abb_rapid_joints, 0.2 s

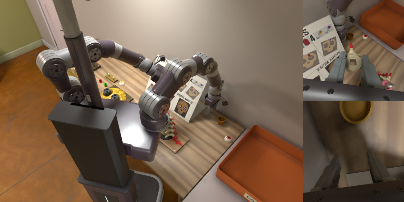R joints 33 58 35 58 0 30 -92, 443 -442 35, 0 0 -100, -86 51 0, 57. L joints -39 -11 89 55 84 37 65, 348 -215 298, 5 -81 -59, -100 -6 0, 32. Torso joints 789. Base. Camera -549 -367 1093, 67 21 -71, 25 -97 -5
T_ROB_R: MoveAbsJ [33.3,57.7,34.7,57.5,-0.4,30.2,-92.0], vmax, fine, tool0;
T_ROB_R: g_MoveTo 57.1;
T_ROB_L: MoveAbsJ [-38.8,-11.2,89.2,54.5,84.0,37.3,64.6], vmax, fine, tool0;
T_ROB_L: g_MoveTo 31.8;
Set_torso [789.4];
Set_base [0.0,0.0,0.0];

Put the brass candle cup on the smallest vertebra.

T_ROB_R: MoveAbsJ [34.3,53.3,35.4,60.5,-0.4,30.8,-93.0], vmax, fine, tool0;
T_ROB_L: MoveAbsJ [-38.8,-11.3,89.3,54.6,84.0,37.2,64.5], vmax, fine, tool0;
T_ROB_L: g_MoveTo 27.4;
Set_base [0.2,0.1,0.0];
